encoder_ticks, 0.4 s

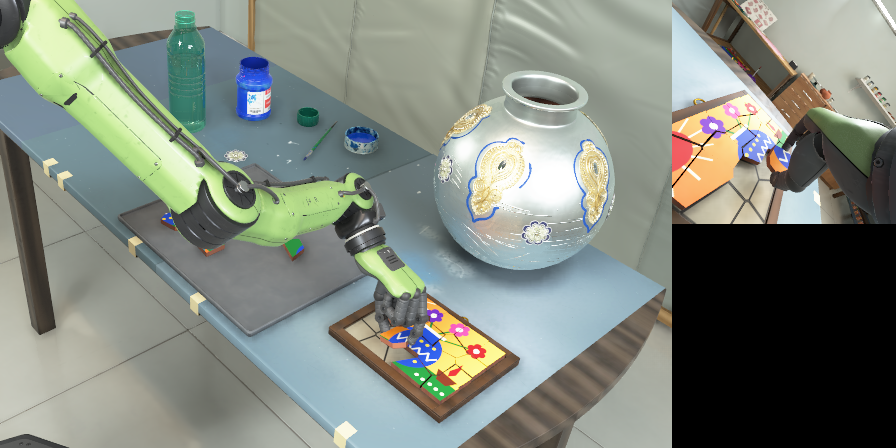R joints -1 46 65 -90 99, 257 -647 58, -27 -14 -95, -36 -90 23, 22, tips 15 22 124, 15 72 125, 7 45 63, -10 43 56. Torso joints 774. Base. Camera -700 -787 932, 79 21 -58, 31 -95 8
2032,2571,2785,1028,3174,22,15,22,124,15,72,125,7,45,63,-10,43,56,774,0,0,2048

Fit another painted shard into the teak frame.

2031,2571,2786,1028,3174,6,16,34,122,17,60,123,7,45,63,-10,42,56,774,0,0,2087
